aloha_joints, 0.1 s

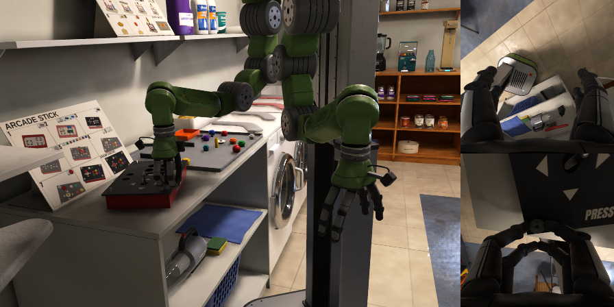R joints -35 -1 53 51 132 131 -80, 453 68 72, -1 -1 -100, -39 -92 1, 18, tips 18 -17 146, 18 17 146, -18 6 141, -18 -5 141. L joints 89 -40 46 107 118 151 -128, 86 440 75, 0 0 -100, 92 39 0, 126, tips 18 74 147, 18 -74 147, -18 -74 147, -18 74 147. Torso joints 803. Base. Camera 498 1123 477, -20 -93 -29, -97 23 -5
[1.551, -0.693, 0.807, 1.872, 2.055, 2.627, -2.242, 1.00, 0.018, 0.074, 0.147, 0.018, -0.074, 0.147, -0.018, -0.074, 0.147, -0.018, 0.074, 0.147, -0.619, -0.010, 0.921, 0.899, 2.306, 2.292, -1.388, 0.14, 0.018, -0.017, 0.146, 0.018, 0.017, 0.146, -0.018, 0.006, 0.141, -0.018, -0.005, 0.141, 0.803, 0.000, 0.000, 0.000]

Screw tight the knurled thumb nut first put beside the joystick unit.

[1.551, -0.694, 0.807, 1.872, 2.055, 2.628, -2.242, 1.00, 0.018, 0.074, 0.147, 0.018, -0.074, 0.147, -0.018, -0.074, 0.147, -0.018, 0.074, 0.147, -0.626, 0.052, 0.822, 0.958, 2.289, 2.314, -0.898, 0.03, 0.018, 0.003, 0.137, 0.018, -0.011, 0.133, -0.018, -0.008, 0.134, -0.018, 0.010, 0.134, 0.803, 0.000, 0.000, 0.000]
